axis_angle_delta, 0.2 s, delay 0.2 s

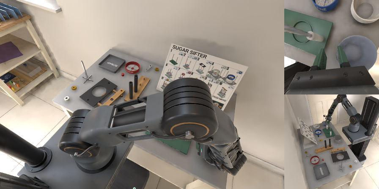R 312 -388 85, 47 28 -84, 44 -89 -5, 34. Base. Camera -36 -217 741, 57 25 -78, 45 -89 5

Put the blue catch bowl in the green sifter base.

position: 2.1 -9.2 0.3; rotation: -0.12 0.98 -0.19 25.0; gripper: 3.4
base: 0.0 0.0 0.0
